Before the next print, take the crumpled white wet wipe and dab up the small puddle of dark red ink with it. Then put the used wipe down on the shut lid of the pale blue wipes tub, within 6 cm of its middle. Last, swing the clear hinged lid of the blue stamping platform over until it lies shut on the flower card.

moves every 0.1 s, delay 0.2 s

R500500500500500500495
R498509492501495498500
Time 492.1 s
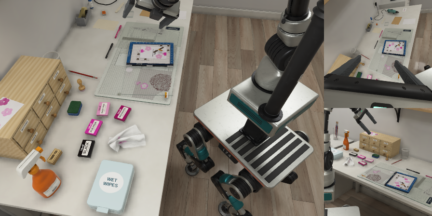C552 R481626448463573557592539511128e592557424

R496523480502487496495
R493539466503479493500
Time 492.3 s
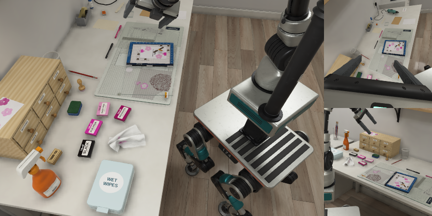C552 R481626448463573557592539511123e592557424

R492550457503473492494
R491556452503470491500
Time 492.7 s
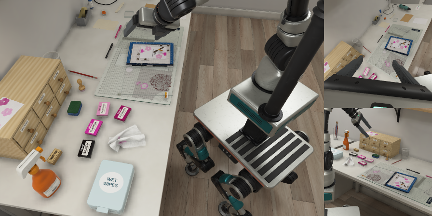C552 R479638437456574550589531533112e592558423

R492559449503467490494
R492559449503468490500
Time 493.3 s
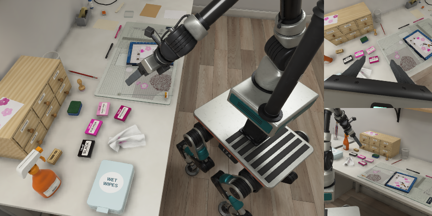C552 R475667412448580528562513577094e582561420

R494560449503468490496
R493560451503469491500
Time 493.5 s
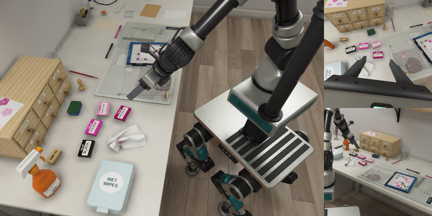C552 R474677404448583520547508588088e576563418

R490562456503472492500e455532490
R487562465502477493500e455536489
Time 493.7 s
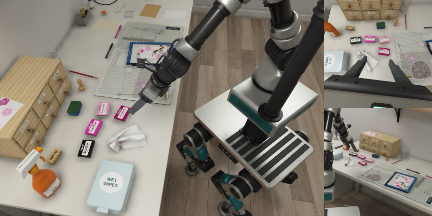C552 R473687395450586512531504595084e569567417

R483561474501483495500
R481555484501489497500
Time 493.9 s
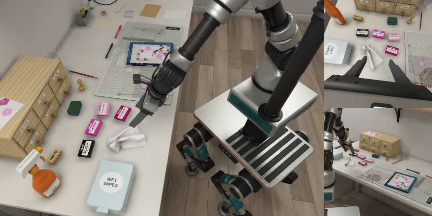C552 R471697388453588506515501599084e562572416

R482546492500494499497
R486532496500497500497
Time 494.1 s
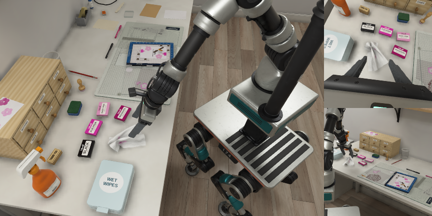C552 R468707384455589503506500600084e554578414

R492517499500499500497
R496506500
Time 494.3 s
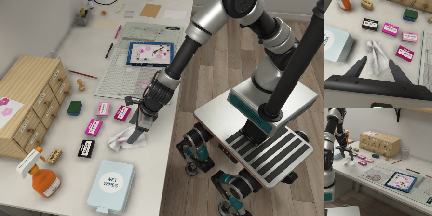C552 R465715383456590501502500600081e548584412

hold
hold
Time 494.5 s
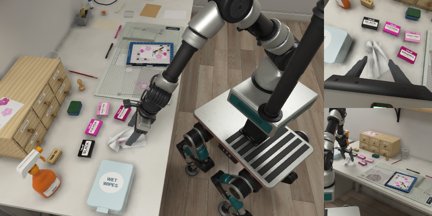C552 R464718382456590501502500600081e546587411

hold
hold
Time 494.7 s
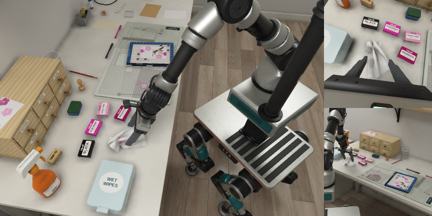C552 R464718382456590501502500600081e546588411

hold
hold
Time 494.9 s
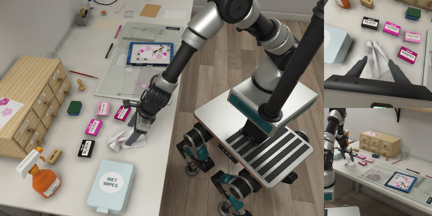C552 R464718383456590501502500600081e546588411

R499502500
R498504500
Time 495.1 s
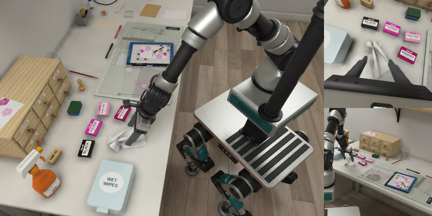C552 R464718383456590501502500600081e546588411

R497506500
R497507500
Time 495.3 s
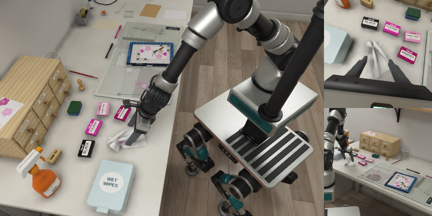C552 R464718383456590501502500600081e546588411

R497507500
R497507500
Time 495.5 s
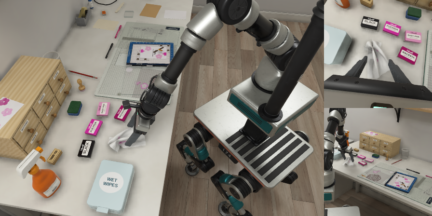C552 R463719383456590501502500600081e545589410

R497506500
R497506499
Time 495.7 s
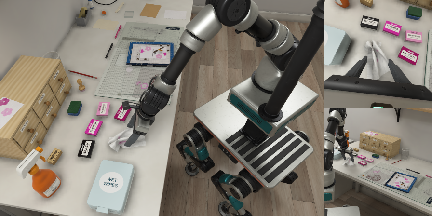C552 R463720383456590501502500600081e544590410

R497506499
R497506499
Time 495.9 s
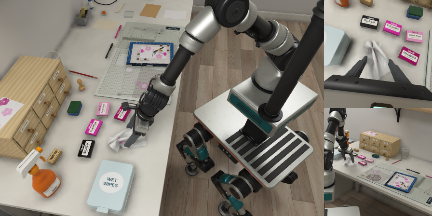C552 R462721383456590501502500600081e544590410

R497506500
R496506500
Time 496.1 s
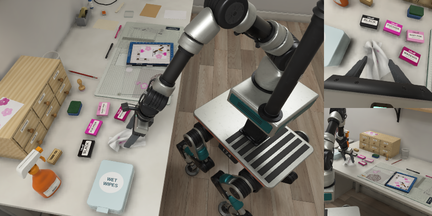C552 R462722382456590501502500600081e543591409

R496506500
R497507500
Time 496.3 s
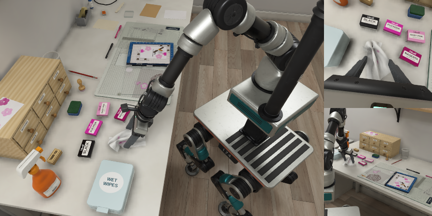C552 R461723382456590501502500600081e543592409

R497507500
R500500500
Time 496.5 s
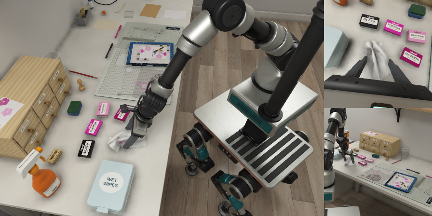C552 R461724382456590501502500600081e542593409

hold
hold
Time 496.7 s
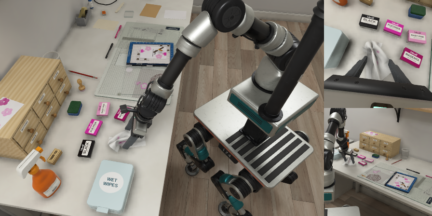C552 R460725382455590501502499600081e542594409

hold
hold
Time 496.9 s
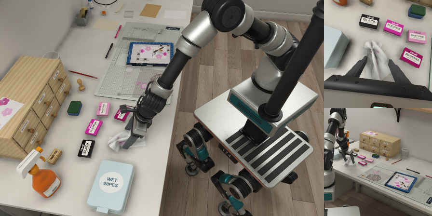C552 R460725382456590501502499600081e542594409

hold
R501500500
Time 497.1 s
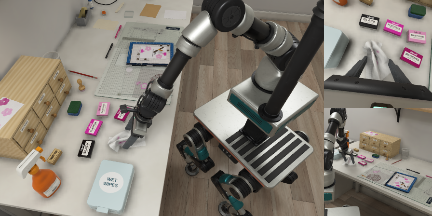C552 R460725382456590501502499600081e542593409

R501499500
R501498500499500500490
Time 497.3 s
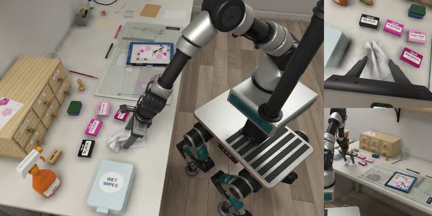C552 R460725382456590501502499600081e542593409

R500498500499500500490
R500499500500500500490
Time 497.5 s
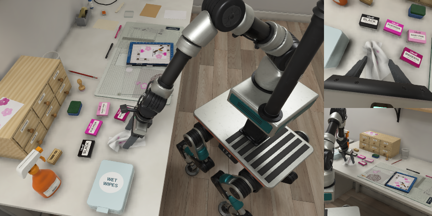C552 R460724382456590501502500600081e542593409

R500499500500500500460
R500500500500500500460
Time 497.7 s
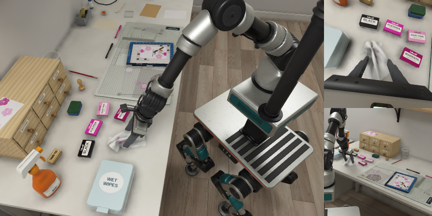C552 R460724382456590501502500600071e542593409

R500500500500500500460
R500500500500500500490
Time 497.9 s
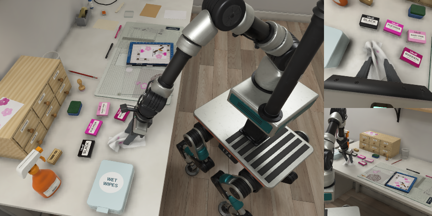C552 R460724382456590501502500600035e542593409

R500500500500500500495
hold
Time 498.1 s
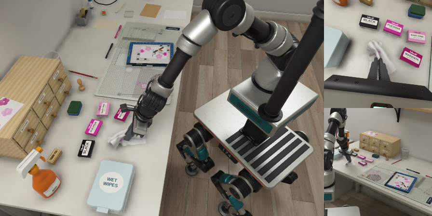C552 R460724382456590501502500600006e542593409

hold
hold
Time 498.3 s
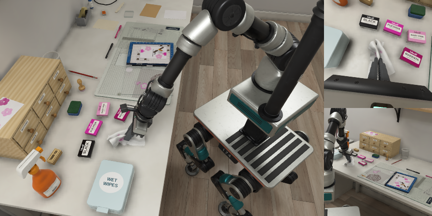C552 R460724382456590501502500600002e542593409

hold
R500486500
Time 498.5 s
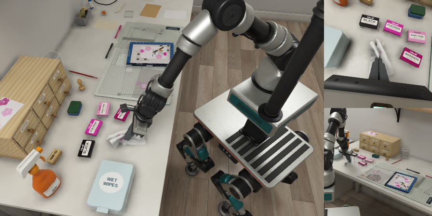C552 R460724382456590501502500600002e542593409

R500470501
R501449504500501500500
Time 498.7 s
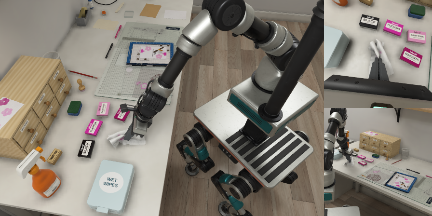C552 R460724383456590501502500600002e542593409

R504438510500503499500
R511440526500507499500
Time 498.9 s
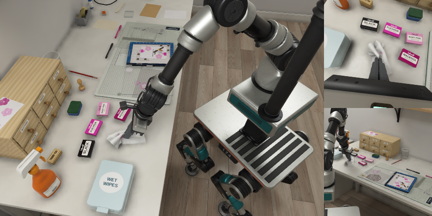C552 R460718383455590501502500600002e543591411

R520451545500511498500
R527471563500515498500
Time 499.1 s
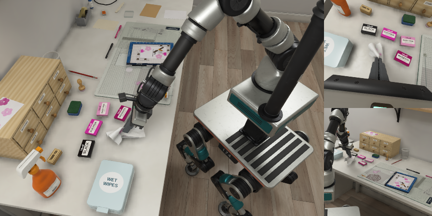C552 R461708384456590501504500600002e546586416

R531486572500517498500
R532496576500518498500
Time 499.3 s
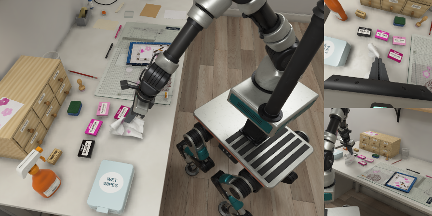C552 R464700392456590504510500599002e552579421

R533499577499519498500
R533500578499519498500
